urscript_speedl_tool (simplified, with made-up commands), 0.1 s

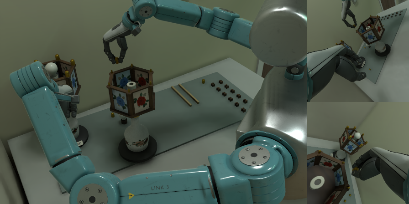R -150 566 999, 0 100 0, -96 0 29, 5, tips 15 36 124, 24 56 126, 7 56 125. L -257 573 693, 0 100 0, -2 0 -100, 34, tips 15 -22 124, 24 -71 125, 7 -71 125. Base. Camera 927, -3 60 80, 100 5 0

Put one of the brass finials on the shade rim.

right: speedl(in_tool([0.114, 0.007, -0.045, 0.00, 0.00, 0.00]), a=5)
right: rq_move(255)
right: set_thumb([0.000, 0.000, 0.000])
right: set_index([0.000, 0.000, 0.000])
right: set_middle([0.000, 0.000, 0.000])
left: speedl(in_tool([0.000, 0.000, 0.000, 0.00, 0.00, 0.00]), a=5)
left: rq_move(165)
left: set_thumb([0.000, 0.000, 0.000])
left: set_index([0.000, 0.000, 0.000])
left: set_middle([0.000, 0.000, 0.000])
set_base([0.000, 0.000, 0.00])
